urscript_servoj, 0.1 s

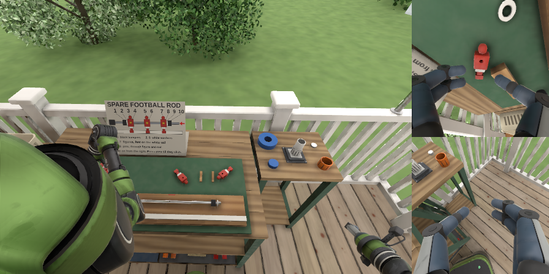R joints 28 -11 132 47 -85 75, 499 -330 185, 67 -22 -71, -30 -95 0, 39, tips 0 -29 146, 12 28 147, -12 28 147. L joints 57 23 81 -43 -101 -76, 316 733 73, 7 25 -97, -96 26 0, 46, tips 0 32 129, 12 -31 131, -12 -31 130. Torso joints 630. Base. Head 29 47. Camera 101 39 837, 60 33 -73, 48 -88 0
servoj([0.4811, -0.1917, 2.3077, 0.8144, -1.4898, 1.3052]) # right
rq_move(175) # right
set_thumb([0.000, -0.029, 0.146]) # right
set_index([0.012, 0.028, 0.147]) # right
set_middle([-0.012, 0.028, 0.147]) # right
servoj([0.9895, 0.4055, 1.4109, -0.7499, -1.7621, -1.3296]) # left
rq_move(163) # left
set_thumb([0.000, 0.032, 0.129]) # left
set_index([0.012, -0.031, 0.131]) # left
set_middle([-0.012, -0.031, 0.130]) # left
set_torso([0.630])
set_base([0.000, 0.000, 0.0000])
set_head([0.4976, 0.8189])

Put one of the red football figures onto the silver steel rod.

rq_move(174) # right
set_thumb([0.000, -0.029, 0.145]) # right
set_index([0.012, 0.027, 0.146]) # right
set_middle([-0.012, 0.027, 0.146]) # right
servoj([0.9899, 0.4024, 1.3935, -0.7471, -1.7468, -1.3159]) # left
set_base([0.000, 0.000, -0.0003])
